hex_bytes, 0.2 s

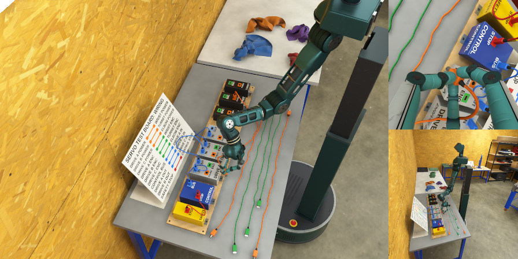R 77 1421 884, -28 90 -34, -93 -17 31, 8, tips 0 -4 145, 13 8 151, -15 9 151. Base. Camera 1556, -4 78 62, 100 5 0

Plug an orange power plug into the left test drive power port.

84A8997A877A86454DDC9800800800800800800800800800800800800
